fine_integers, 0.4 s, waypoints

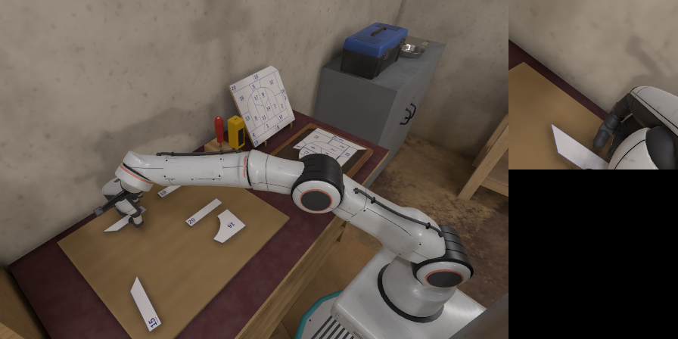R 762 473 14, -1 1 -100, 99 15 -1, 17, tips 24 39 155, 24 94 157, 9 62 105, -14 57 94, -30 56 84. Base. Camera 80 575 744, 54 -50 -67, -68 -74 1
76219,47272,1402,-20389,-23679,52,1715,2420,3949,15496,2405,9397,15688,923,6193,10541,-1389,5734,9365,-3038,5567,8424,0,0,0

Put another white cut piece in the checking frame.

76204,47297,1195,-20393,-23678,38,1093,2420,4549,15496,2505,8797,15688,920,6195,10554,-1391,5732,9368,-3014,5508,8409,0,2,1
